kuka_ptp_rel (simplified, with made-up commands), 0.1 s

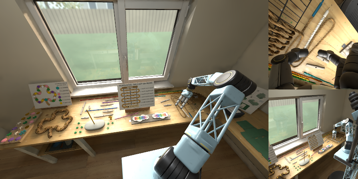R joints 61 56 31 80 -28 58 -147, 620 -513 103, -7 10 -99, -54 84 12, 27, tips 0 -27 158, 30 123 158, 0 24 160, -30 123 158. Torso joints 505. Base. Camera 24 187 906, 75 -14 -65, -19 -98 0

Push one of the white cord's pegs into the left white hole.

PTP_REL {A1 -1.12, A2 1.88, A3 -0.10, A4 -1.57, A5 -0.49, A6 0.12, A7 -0.77}
GRIP(27.6)
